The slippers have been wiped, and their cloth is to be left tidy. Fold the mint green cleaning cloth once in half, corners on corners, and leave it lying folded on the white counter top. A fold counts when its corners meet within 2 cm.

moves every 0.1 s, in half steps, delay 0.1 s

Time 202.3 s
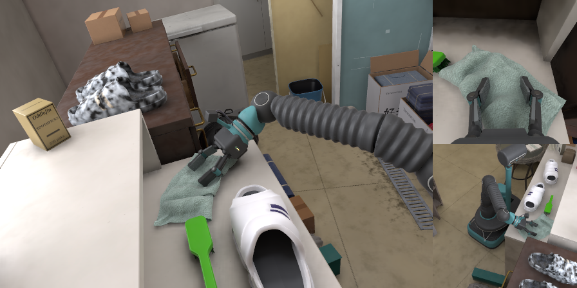C534 R468619399418546466462500592060e589608361

R524500499502534490500
R523500496502534490500
R522502494501534492500
R518502492502534494500
R515502489501534496500
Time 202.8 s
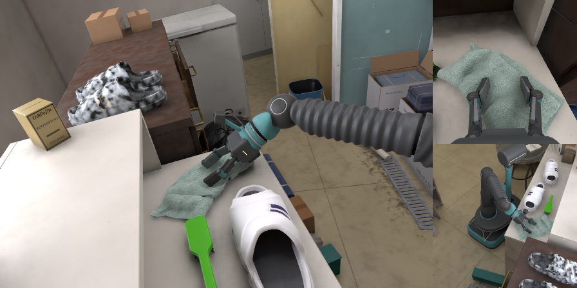C534 R474619398415552493492500600060e601603349

R512502485499534497500
R508502484499534497500
R506500485500528500500
R504500489500522500500
hold
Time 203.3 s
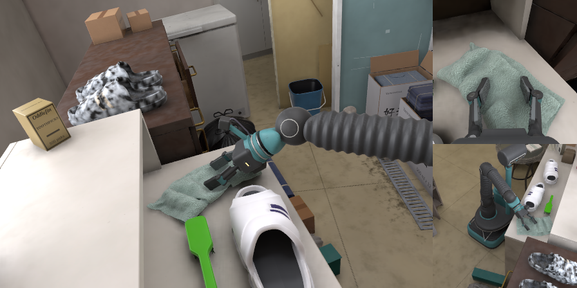C534 R477619395416552517519500598060e610600341

R501500498
R500500500500502500500
hold
hold
hold
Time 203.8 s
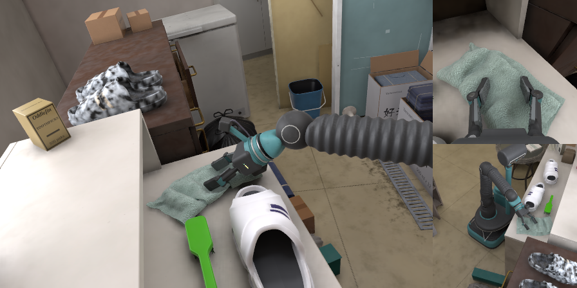C534 R477619395417552520523500597060e611600340

R502488501
R506474502
R511458504498496499500
R517450507498492499497
R520462508499484502500
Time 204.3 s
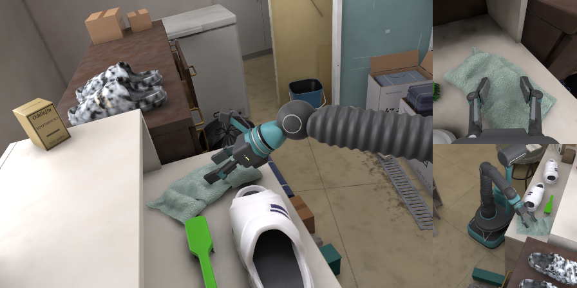C534 R479612395417553518522500598060e611600340

R522480509501474503495
R523494511500468504500
R525496512499466504500
R527498513499466504500
R527498513499466504496
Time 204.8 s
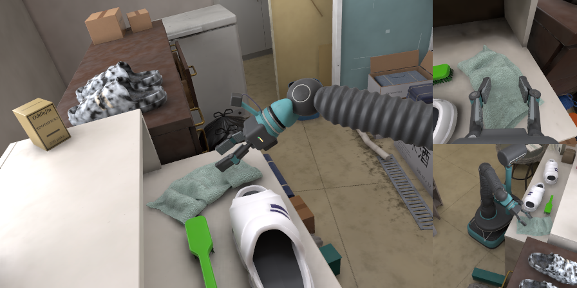C534 R485608398414551497497501600055e610600343

R526500515499466504500
R526500515499466504500
R527498513500466506500
R527498513500468506496
R527498513499468504500
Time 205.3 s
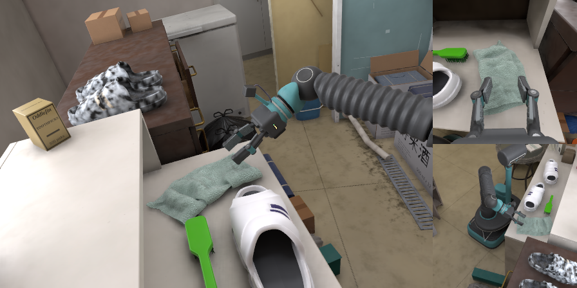C534 R492608402417547471467501594049e606602350

R527500513499468502500
R527500513499470504500
R523500511499474504500
R516500508499480502500
R509500506500486500497
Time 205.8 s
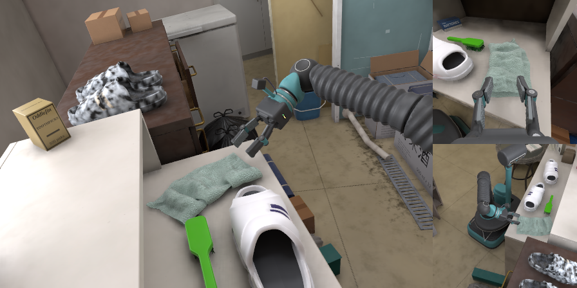C534 R499608405426544450444500583047e601605360

R504500501
hold
hold
hold
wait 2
R500506500499496502500
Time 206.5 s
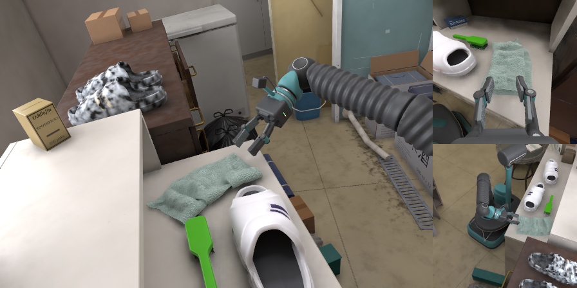C534 R499608405428544447440500580044e599606363

R498514499499492502505
R494524500501486503500
R492528499500482504506
R492528499499486504500
R496522499499490502500
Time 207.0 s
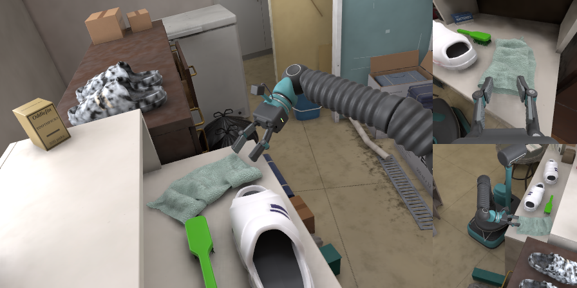C534 R498613405433542439433498574051e597607366

R497520497
R496520499
R499518497
R500516500
R500510500
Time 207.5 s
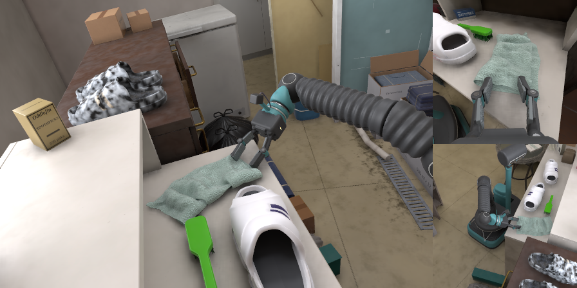C534 R497618405434542437430498572050e595608367

R500504500
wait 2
R500504500503500499503
hold
R497504501500500500507
R497504501500502500500
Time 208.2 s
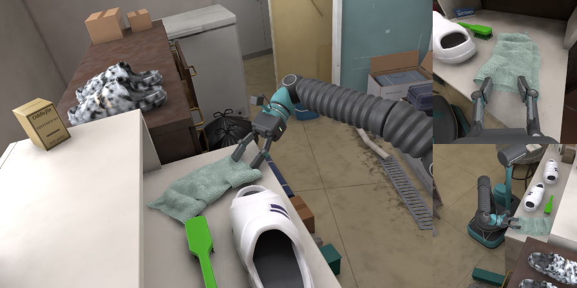C534 R497618405434542437430498572051e596608367

R497504503500504500507
R499504504503506499500
R499504504503506499503
R497504503500506500500
R497504503500506500504
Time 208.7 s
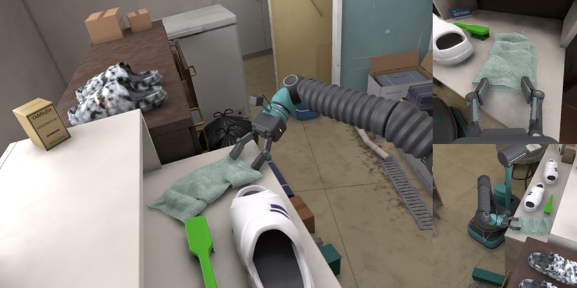C534 R497619405432542440433498574064e596608366

R496504505
R499502504502504501500
R498504506500506500500
hold
hold
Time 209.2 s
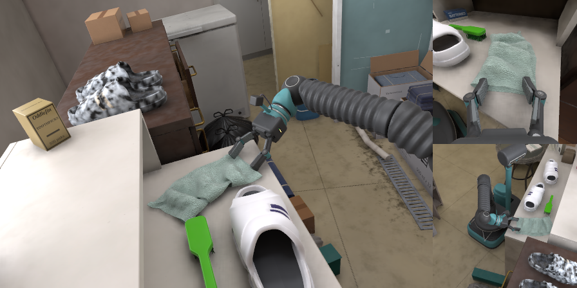C534 R496619406430542443436499577068e597607365

R497504501
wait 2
R499492502
R499480502
R497470501502502501500
R494466504502506501511
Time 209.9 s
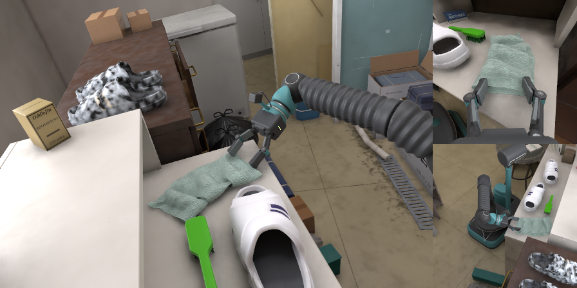C534 R496616406429542443437499577068e597607365

R487456512501512498500
R479444522499520497524
R472436528499526497500
R469434529500528500525
R476446523500524500500
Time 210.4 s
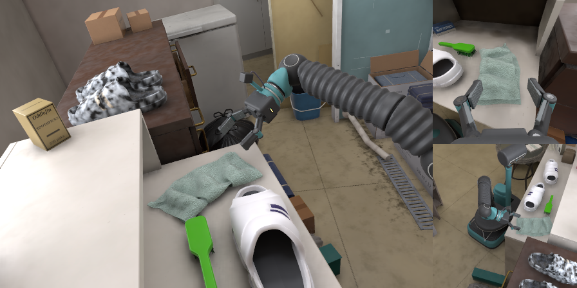C534 R491603411422544455450500586094e595608367

R483464515500516500500
R491482507500508500500
R497494503
hold
hold
R489504496500502500497
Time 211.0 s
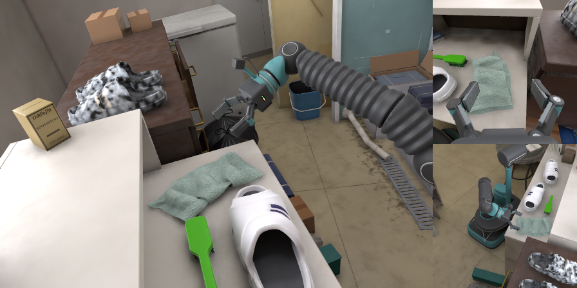C534 R487596414418544463458500591096e592610369

R473510492501506498490
R451516487501512496500
R436520483501518496482
R420526479500520494500
R414528477500522494492
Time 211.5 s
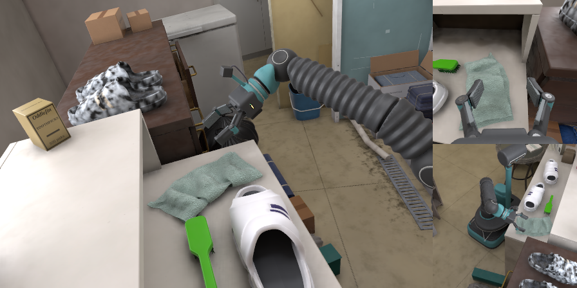C534 R478599411417546469466500594078e590610366

R410530477502522494500
R414528477502522494493
R418526478502522494500
R428522480501520496497
R446518485501514496500
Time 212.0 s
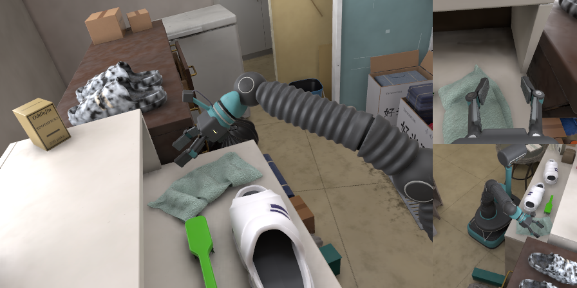C534 R456607405415551486484501599063e579613363

R464512492501510498500
R483504495
hold
hold
hold
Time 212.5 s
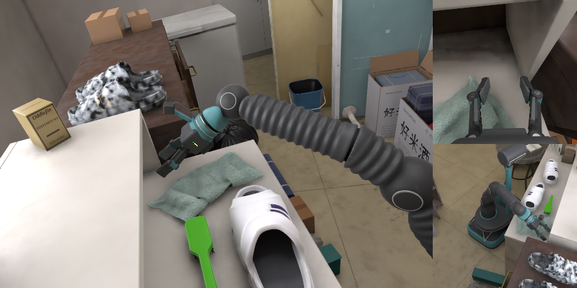C534 R447610403415553493492500600060e574615362

R513494501
R527488502500500500504
R551480503500502500500
R566474502500504500511
R579464501
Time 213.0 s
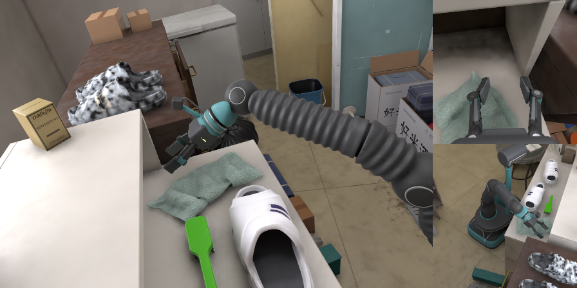C534 R454607403415553494493500600060e579612361

R584462499501502503516
R587460498501504503500
R586458495499504502509
R584458495500504500500
R584458495500504500507
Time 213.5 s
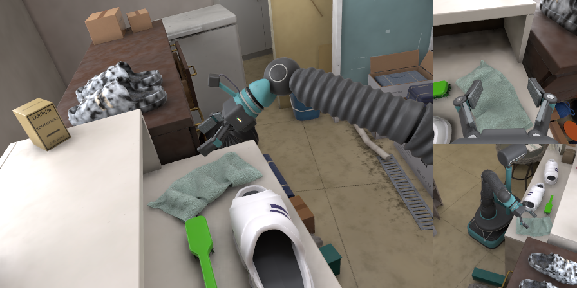C534 R476597403414551497496500600087e597604353

R579462495500504500500
R571466496500502500503
R552474495500502500500
R533482498
R515492500
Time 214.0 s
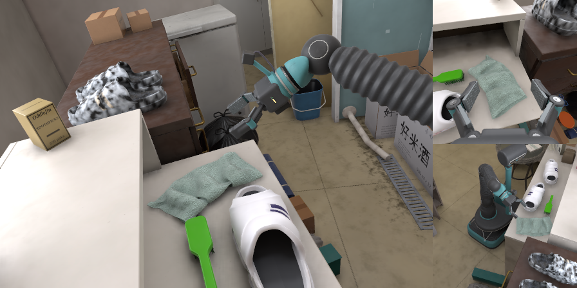C534 R494588402413550499499500600096e609601346

R504498500500500500500
R500500500
hold
hold
hold
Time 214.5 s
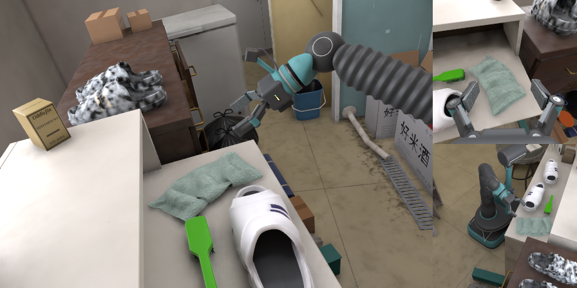C534 R495587402413550499499500600096e610601345

hold
hold
hold
hold
hold
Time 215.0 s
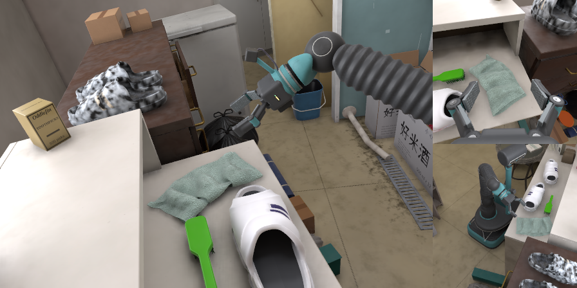C534 R495587402413550499499500600096e610601345

done
